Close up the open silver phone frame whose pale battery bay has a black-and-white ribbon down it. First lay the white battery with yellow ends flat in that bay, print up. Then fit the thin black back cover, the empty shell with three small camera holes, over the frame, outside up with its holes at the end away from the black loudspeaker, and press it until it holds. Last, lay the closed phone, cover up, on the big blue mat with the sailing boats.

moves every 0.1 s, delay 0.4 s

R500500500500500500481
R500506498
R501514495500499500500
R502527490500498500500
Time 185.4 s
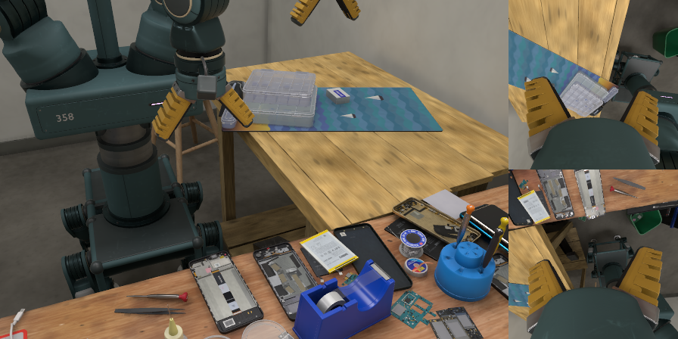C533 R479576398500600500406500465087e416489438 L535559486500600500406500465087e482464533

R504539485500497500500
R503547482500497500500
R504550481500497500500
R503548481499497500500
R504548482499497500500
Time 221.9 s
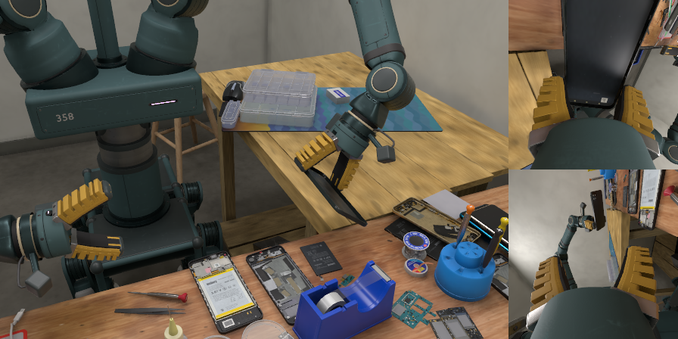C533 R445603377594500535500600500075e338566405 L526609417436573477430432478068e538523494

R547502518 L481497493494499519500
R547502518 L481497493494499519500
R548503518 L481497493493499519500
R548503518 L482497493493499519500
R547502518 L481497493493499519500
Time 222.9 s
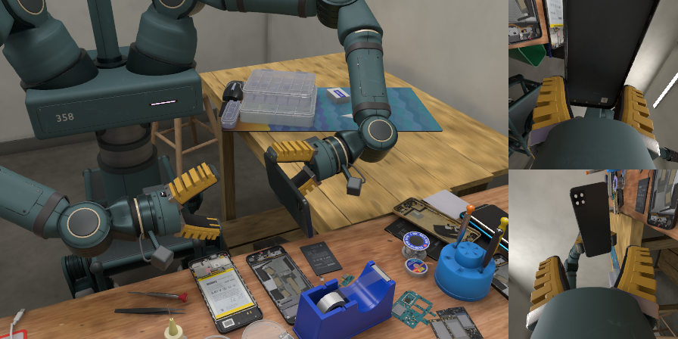C533 R487605393593500536500600500075e367575400 L506606410407511464490401497068e544554498

hold
hold
hold
hold
L499501500
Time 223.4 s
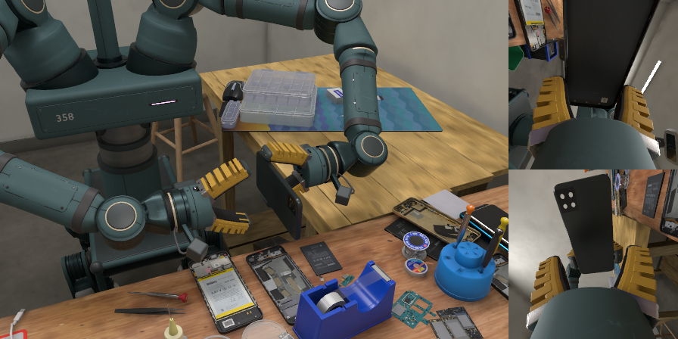C533 R494605395594500535500600500075e372576401 L504605409407500463499400500068e543559498

L498501500
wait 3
R508500504
R517500507499500499500
R520500509
R518501507
R514501506
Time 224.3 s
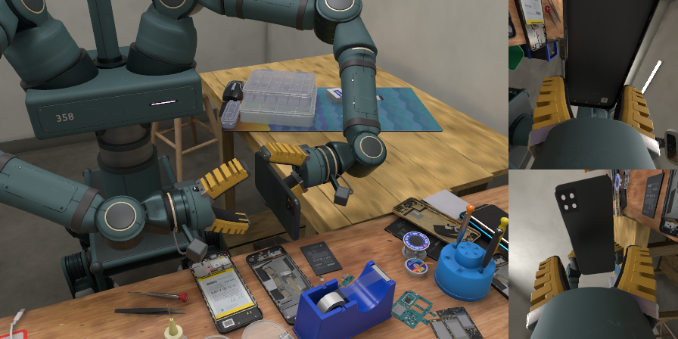C533 R494605395594500535500600500075e373576401 L503605409407500463499400500068e543559498

R512500505
R507500503
R504500501
hold
hold
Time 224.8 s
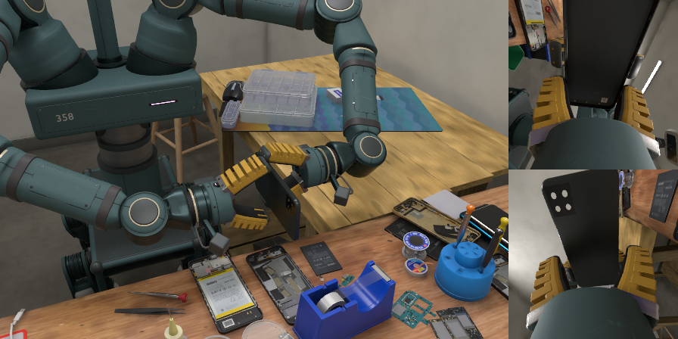C533 R502606399594499535501600499075e379578402 L503605409407501463499400500068e543559498

R500500500500500500487
hold
hold
hold
hold
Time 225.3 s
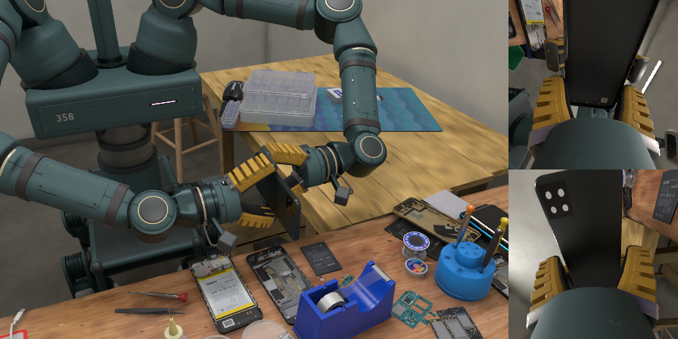C533 R505605400594499535501600499075e381578402 L503605409407501463499400500068e543559498

hold
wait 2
R500500501500500500493 L500500500500500501510
L500500500500500501508
L500500500500500500500
hold
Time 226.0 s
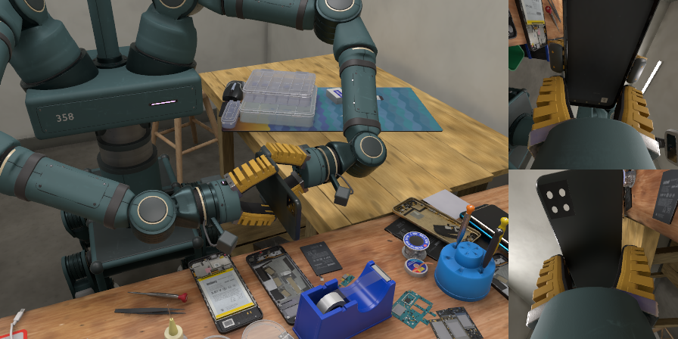C533 R504605400594499535501600499068e381578402 L503606409407501463499400500068e543559498

R500500500
hold
hold
R500500500
L505500502
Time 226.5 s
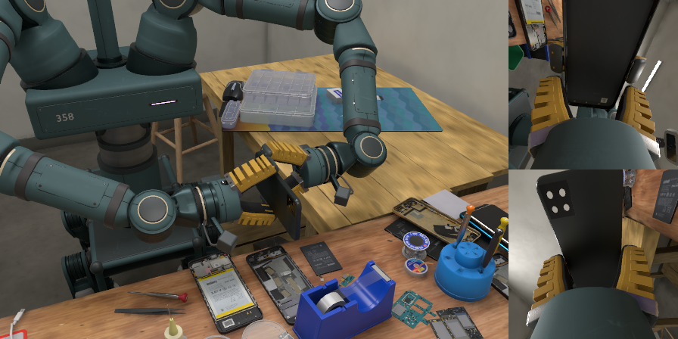C533 R505605400593499535501600499068e381578402 L503605409407500463500400500076e543560498

L514500505
L525499509
L535499513
L535499513502500497495
L525499509504500490500
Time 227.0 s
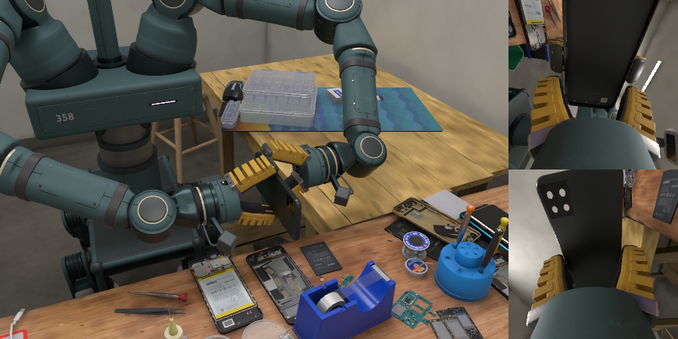C533 R504605400594499535501600499068e381578402 L505605409407500463500400500074e543559498

R500500499498499502500 L516498505506500485500
R499500499496498505500 L512499504507500483500
R500501498493497509500 L512500503508499483500
R500502497490497512500 L512499503508499482500
R499503496489497513500 L512499503508500482500
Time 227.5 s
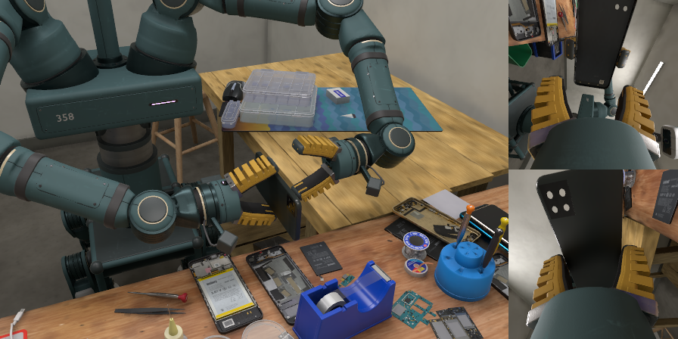C533 R505606400594499535501600499068e381578402 L519605414407507463494400498070e544556501

R498503496489496514500 L512499504508500482500e496471499
R499503495488496515500 L512499503508499482500e495472498
R499502495488496515500 L513499504507499482500e494472497
R499503495488496514500 L513499504507500482500e491470494
R499502494488496514500 L512498503508500483500
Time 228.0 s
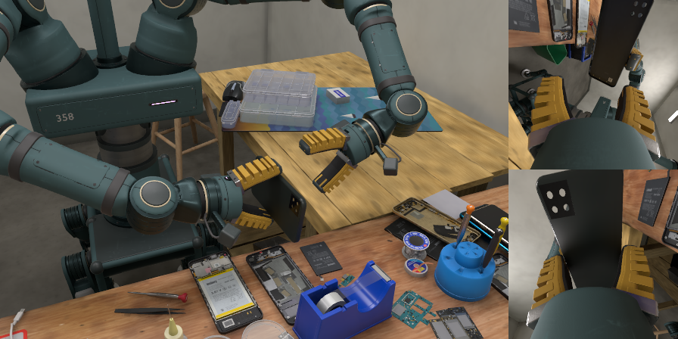C533 R504607398590522539483597484068e386560399 L526605416416543466461410483070e543536500

R499503495488496514500 L512499503508499483500
R499502495488497514500 L513499504508499483500
R499502496488497515500 L513499504508500482500
R499502495489496515500 L512499503508500482500
R499502496489496515500 L512498503507499482500
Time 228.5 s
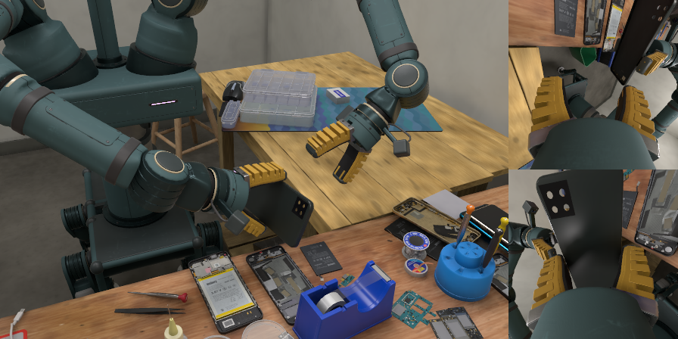C533 R504608396577551537462585463068e396541401 L532604418434570473436429472070e539522497

R499502497488496514500 L513498504507499482500
R499500499486491509500 L513498504508500482500
R500500499483481500500 L512499503508500482500
R500501499479470493500 L512499503508499483500
R499501500475461489500 L512499504508499483500
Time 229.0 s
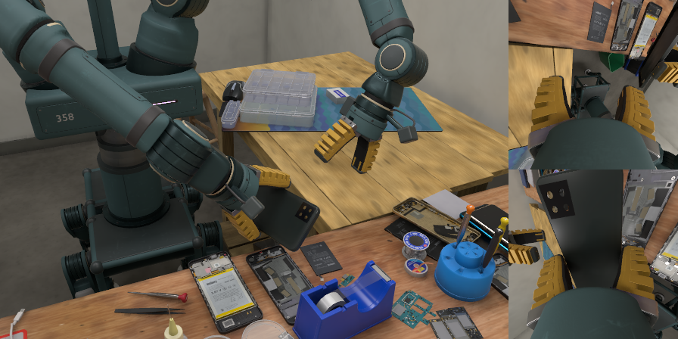C533 R503609393559576529446563444068e410527409 L539604420461590483418457463070e532509492

R500500501473456487500 L512498503507500484500
R500500500472455486500 L509498502505500488500
R500500500471454486500 L505499501503500492500
R500500500471455487500 L502500501
R500500500470453486500
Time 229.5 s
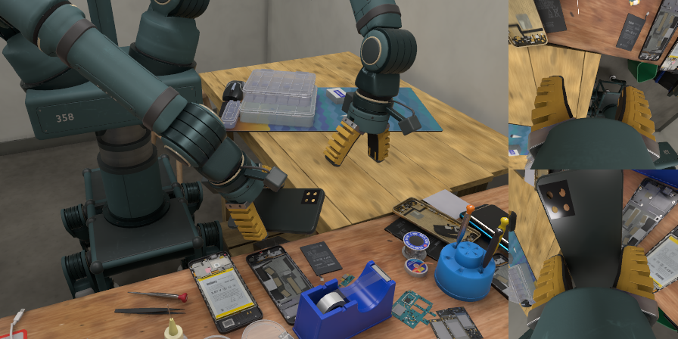C533 R503609393552582524478540411068e410527410 L545603422488599495410487459070e525503486

R500500500471454486500
R500500500471453486500
R500500500471454487500
R500501500474458488500
R500500500477463489500
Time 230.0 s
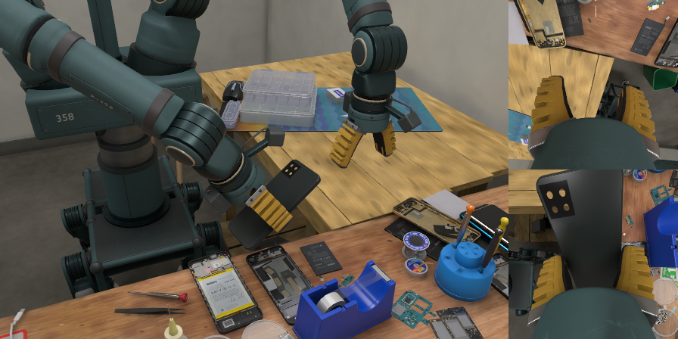C533 R503609393552582524564482425068e404534405 L547603423500600500409500458070e521500483

R501503495482471492500
R504507488486480497500
R507512480489485500500
R510515475490487501500
R509515475492489501500
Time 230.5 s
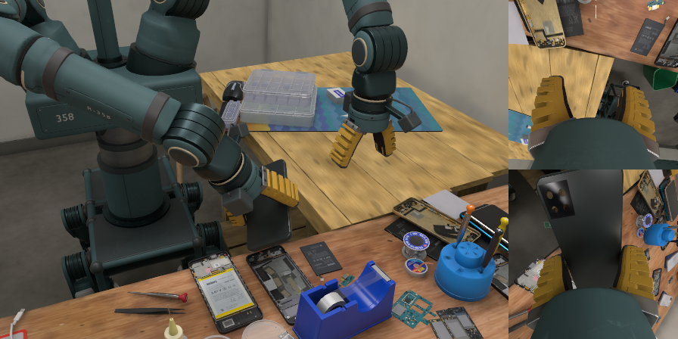C533 R503610393552582524584446502068e401541403 L547603423500600500409500458070e521500483

R507512480494492500500
R504507488496495500500
R502503495
hold
R500500500
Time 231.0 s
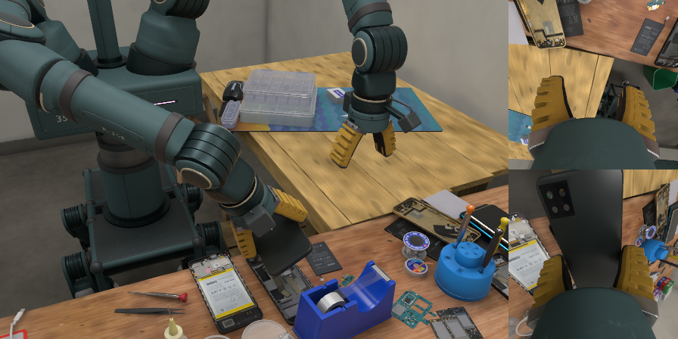C533 R506616382546586522580449533068e411551407 L547603423500600500409500458070e521500483

hold
R497501498499500502500
R494503497498500505500
R489506495496500510500
R483509493494500515500
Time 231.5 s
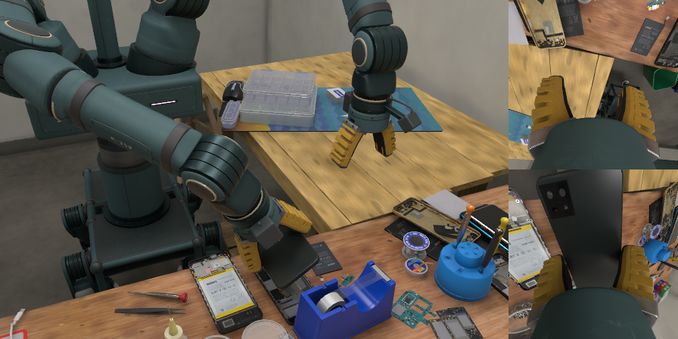C533 R507617380545587521579450536068e413553407 L547603423500600500409500458070e521500483

R479511491493499519500
R478511491493499520500
R479512491493499520500
R480511492493500519500
R482511492495500514500
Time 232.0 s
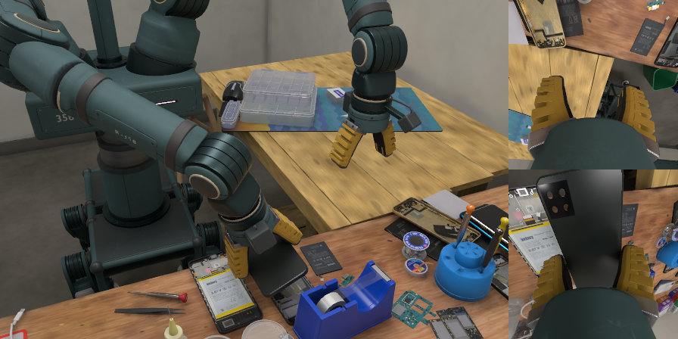C533 R502620378530594515585466539068e415550409 L547603423500600500409500458070e521500483

R484512493
R484513493500500500500
R486513493502500496500
R490511495502500496500
R496510499
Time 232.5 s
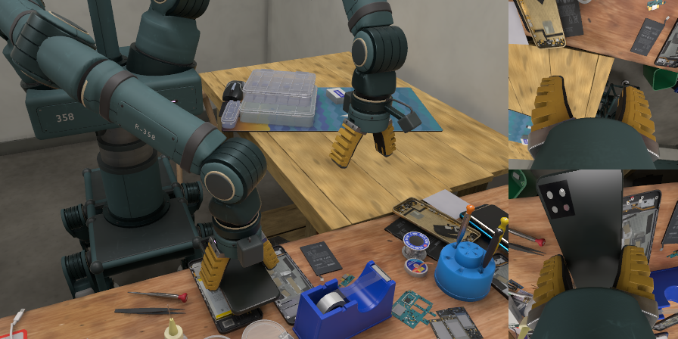C533 R491626373501600505591497542068e423551413 L547603423500600500409500458070e521500483

R499508501
R500507501
R499504500
R500502501
R500501502
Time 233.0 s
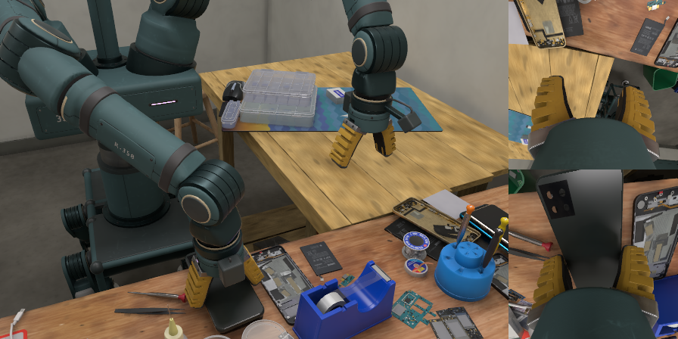C533 R486632371505600507591492542068e417553410 L547603423500600500409500458070e521500483

R501501503
R501501503500500501500
R501501502499500503500
R501502501497500505500
R501502501497500505500
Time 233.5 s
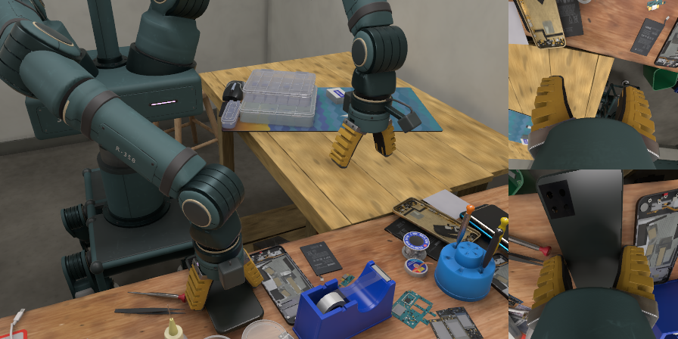C533 R486634372505600507591492542068e417554410 L547603423500600500409500458070e521500483

R501503501497500503500
R499503500497500500500
R499502500497500499500
R500501500498500499500
R501502501498500499500
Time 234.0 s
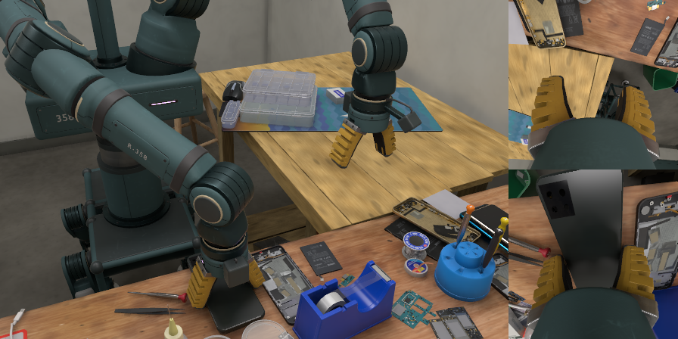C533 R487635373499600503591500542068e421554412 L547603423500600500409500458070e521500483

R500501500
R499500500500500499510
R500500499500500500504
hold
hold
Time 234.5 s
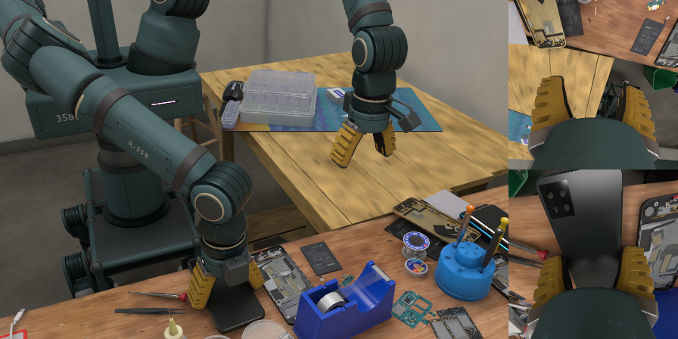C533 R487636373500600499591500542068e420552411 L547603423500600500409500458070e521500483

hold
hold
R500497500
R500493500
R500489500e495493497
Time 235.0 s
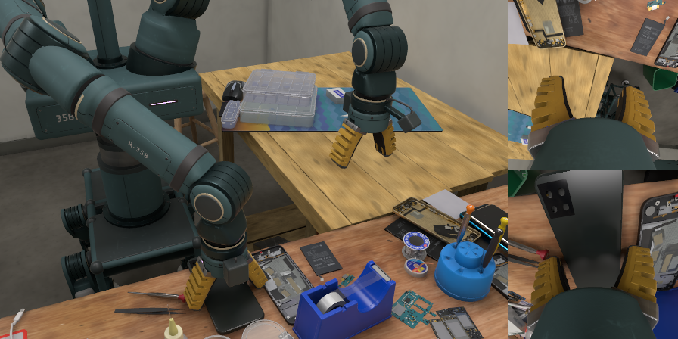C533 R487636372500600499591500542071e420553411 L547603423500600500409500458070e521500483

R500486501e495492497
R500488500
R500492500
hold
hold
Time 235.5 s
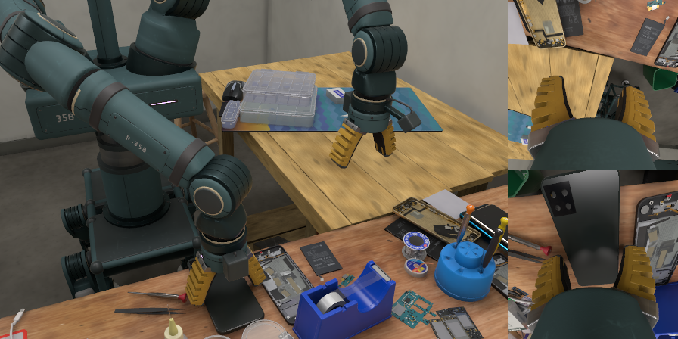C533 R486632373500600499591500542070e418550410 L547603423500600500409500458070e521500483

R500501500
hold
R500501501500500500460
R499501503500500500460
R497502505500500500460
R496503506
R497503506500501500460
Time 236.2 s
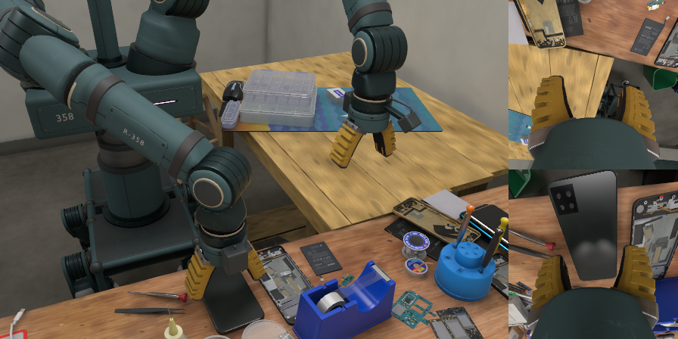C533 R486630373500600499591500542070e418549410 L547603423500600500409500458070e521500483

R499501504500501500460
hold
hold
R499501500
R500504500
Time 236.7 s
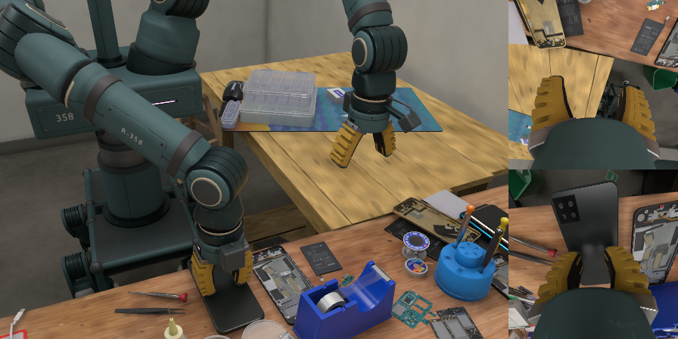C533 R485631375500600499591500541032e416547409 L547603423500600500409500458070e521500483

R500508500
R500511500
R500511500
R500512500
R500516500
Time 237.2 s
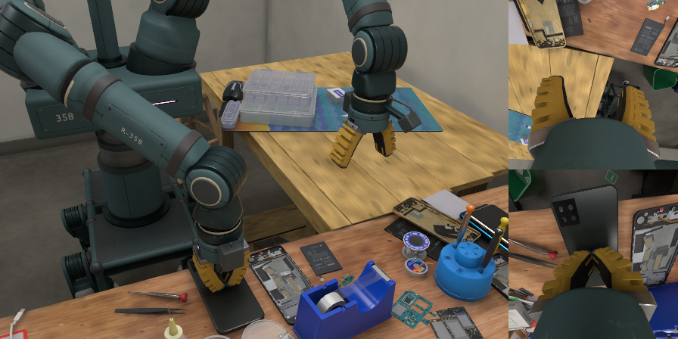C533 R485632375500600499591500541000e416547409 L547603423500600500409500458070e521500483

R499519500
R500521499
hold
hold
hold
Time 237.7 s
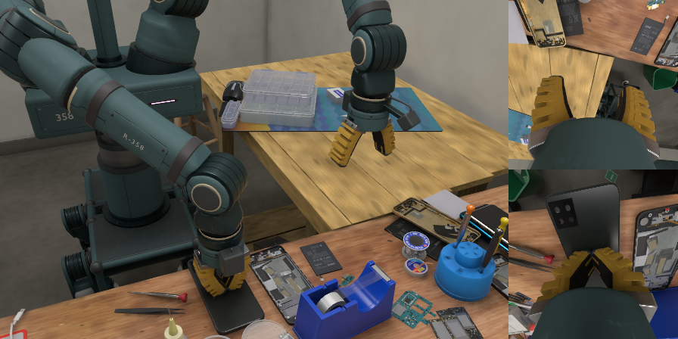C533 R485634376500600499591500541000e417550410 L547602423500600500409500458070e521500483

R499516500
R499510500 L500502497
R499504500 L491505494
R499497500 L480509491
R498489503 L466514487
R496479506500500500540 L456518483
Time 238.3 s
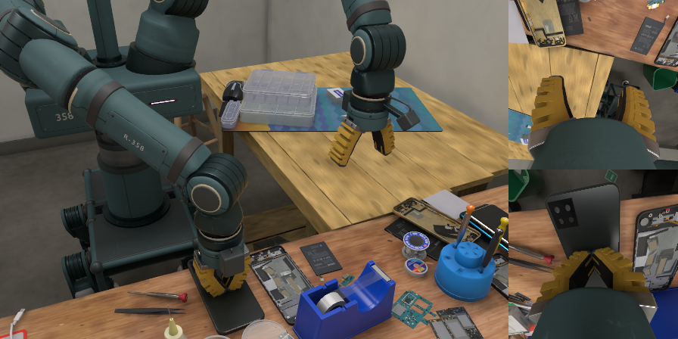C533 R485635376501600499591500541000e417550410 L547602423500600499409500458070e521500483

R486470509500500500540 L450519481e487505475
R474467510501500500540 L450519479e486507474
R461472508501500500540 L452518477500501500500
R453479507500500500540 L454517473
R448484505500500500537e453468492 L455517470
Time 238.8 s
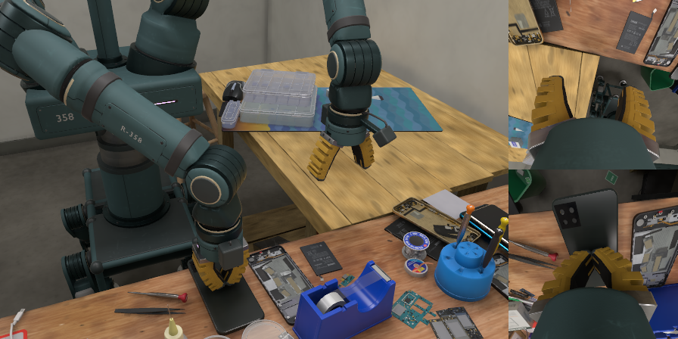C533 R484630377500600499591500541000e415545409 L535608418500600500409500458070e518500477

R448485505 L456515467
R449486505 L459513465
R449486506 L460513462
R449486505 L461512461
R450486505 L463511462
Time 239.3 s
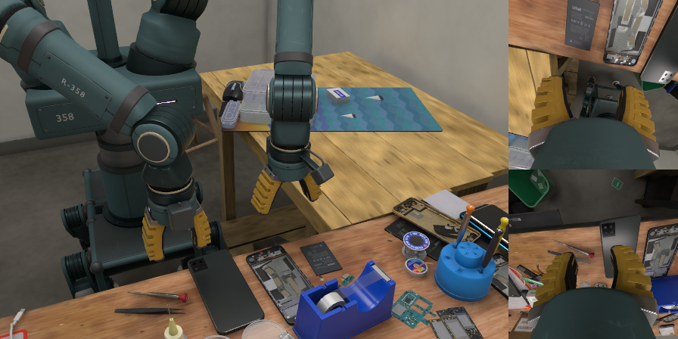C533 R465617381501600499591500541059e396525405 L510617405500600500409500459070e509505461

R460488504 L470509469
R472492503 L478507478
R486496501 L489504488
hold
L500500500
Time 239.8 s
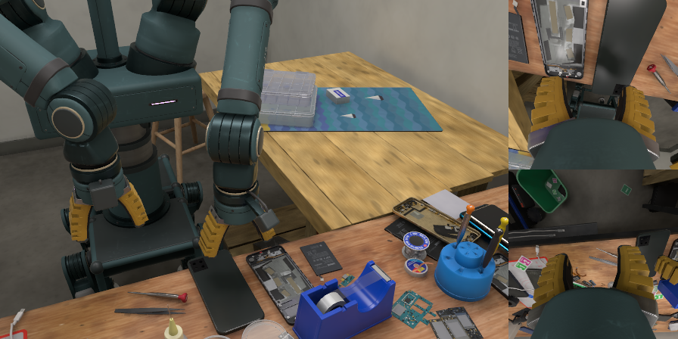C533 R436609384501600499591500541062e371508407 L487624384500600500409500459070e494518444

hold
R500500500
hold
L501500500
L502500500
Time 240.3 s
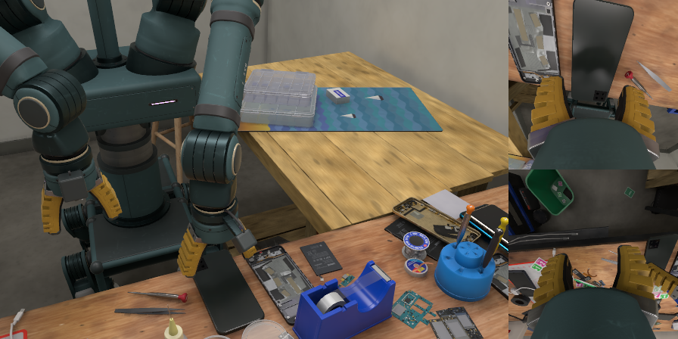C533 R431607385501600500591500541062e368507408 L483626380500600500409500459070e491520442

hold
hold
hold
L501505496
L503511492
L505517489
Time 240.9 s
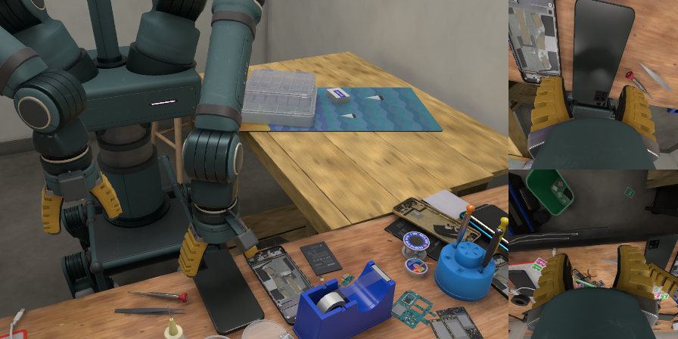C533 R431607385500600500591500541062e368507408 L483626380500600500409500459070e492520442

L505519488
L504517491
L502513495
L501510498
L500509500
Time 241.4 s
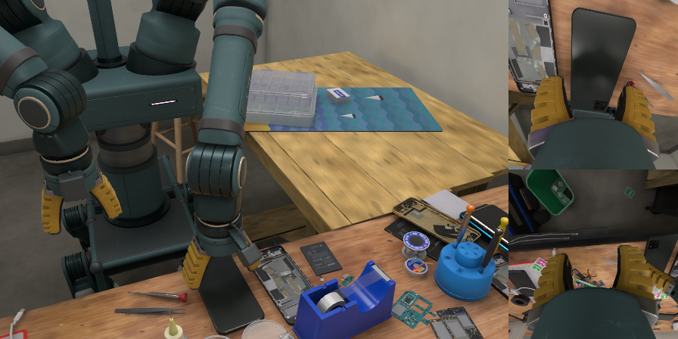C533 R431607385500600500591500541062e368507408 L485631376500600500409500459070e491527439

L500507500
L500504500
hold
hold
L500502500501500499488
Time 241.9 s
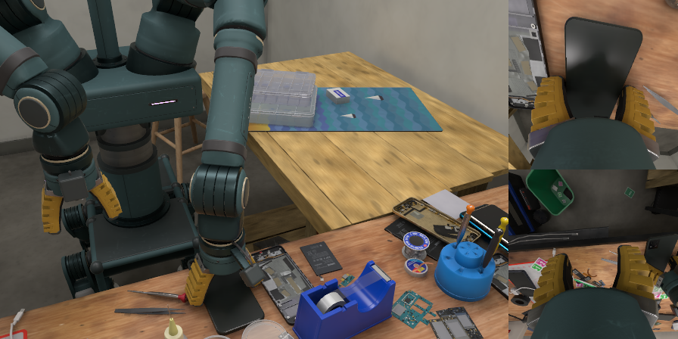C533 R431607385500600500591500541062e368507408 L486637374500600500409500459071e491532438

Le502504500
hold
hold
hold
hold
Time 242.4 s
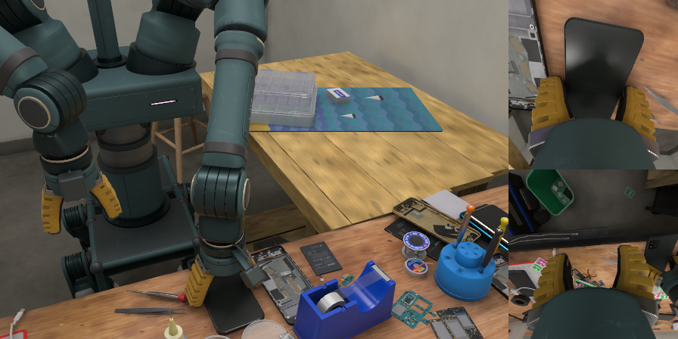C533 R431607385500600500591500541062e368507408 L486637374500600500409500459071e491533438

hold
hold
L499502500500500500490
hold
hold
hold
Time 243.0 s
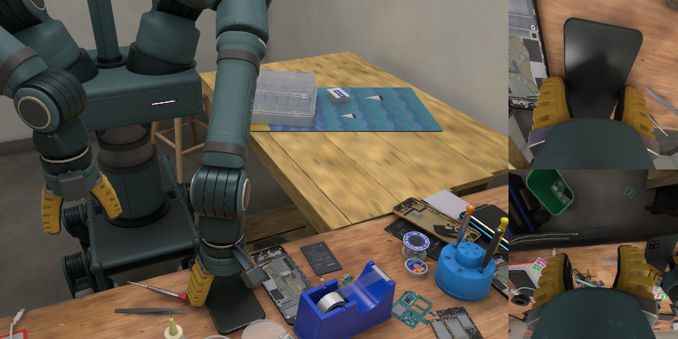C533 R431607385500600500591500541062e368507408 L486637374500600500409500459068e492533438

hold
hold
hold
L499501501
L499499501
